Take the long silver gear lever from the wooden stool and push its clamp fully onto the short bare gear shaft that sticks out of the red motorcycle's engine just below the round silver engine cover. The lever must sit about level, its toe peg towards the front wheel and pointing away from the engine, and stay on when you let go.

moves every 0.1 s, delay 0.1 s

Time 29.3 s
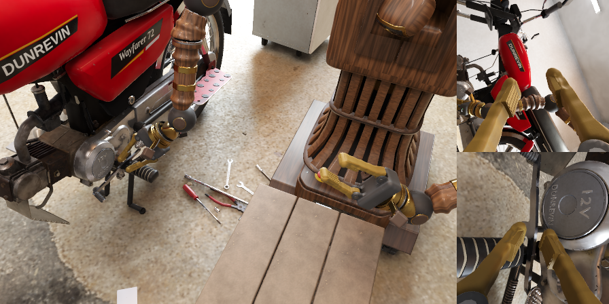C547 R429691423424564485439440552027e487587459 L548632368414450506550414496035e658617376

R542474500
R543474499
R539477500
R532481500
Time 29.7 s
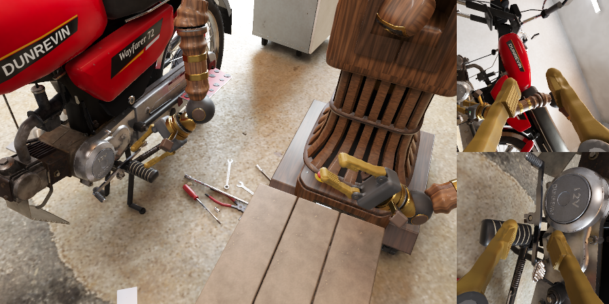C547 R442684423424564485439440552040e485578459 L548632368414450506550414496035e658617376

R521487500
hold
hold
R502498501
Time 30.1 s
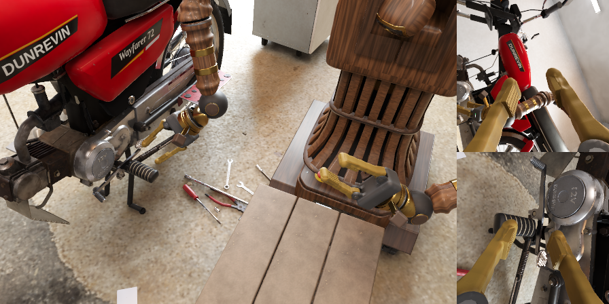C547 R448680422424564485439440552040e485573458 L548632368414450506550414496035e658617376

hold
hold
hold
hold
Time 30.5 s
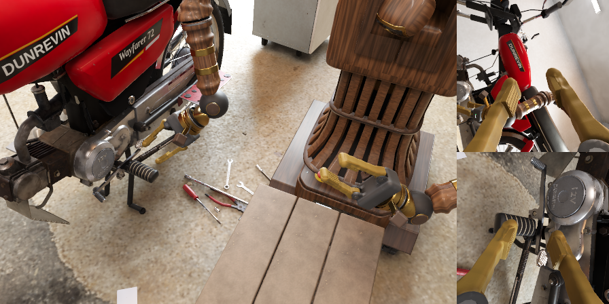C547 R448680422424564485439440552040e485573458 L548632368414450506550414496035e658617376

hold
hold
hold
hold
